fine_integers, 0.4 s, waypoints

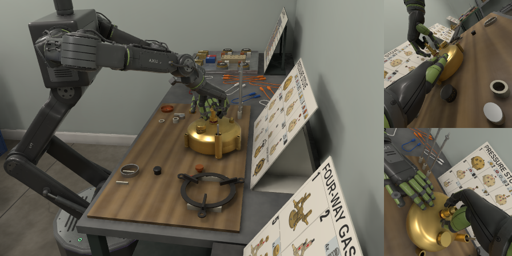R 546 -288 117, 0 0 -100, 93 36 0, 34, tips 15 22 124, 23 71 125, 7 72 126, -10 40 66, -21 39 60. L 512 -153 31, 7 -37 -93, -16 91 -38, 30, tips 55 -104 74, 27 -143 97, 4 -154 101, -18 -144 98, -40 -123 85. Base. Camera 492 -1297 601, -2 89 -46, 100 -1 -5
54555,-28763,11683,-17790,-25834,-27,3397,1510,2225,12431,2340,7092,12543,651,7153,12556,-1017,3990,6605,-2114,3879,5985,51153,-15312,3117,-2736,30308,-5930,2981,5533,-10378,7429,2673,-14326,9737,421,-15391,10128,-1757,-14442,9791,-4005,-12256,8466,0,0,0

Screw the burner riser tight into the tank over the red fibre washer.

54719,-28893,11581,-10276,-29615,-7,3439,1528,2182,12434,2336,7076,12540,651,7185,12555,-1027,4016,6556,-2089,3921,5949,50851,-14889,1373,-2699,30737,-4777,1509,5500,-10421,7436,2672,-14174,9905,519,-12545,12324,-1758,-14245,9987,-4014,-12256,8463,-10,-16,-2
